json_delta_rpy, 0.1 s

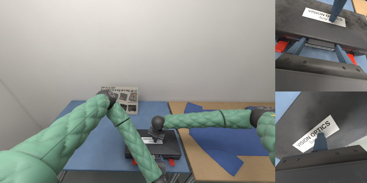R 595 -123 96, 0 0 -100, -42 -91 0, 0. L 487 -98 74, 82 0 -57, 0 -100 0, 94. Base. Camera 152 -2 838, 83 2 -55, 2 -100 0

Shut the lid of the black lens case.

{"left": {"position": {"x": -4.8, "y": 0.0, "z": 3.2}}}
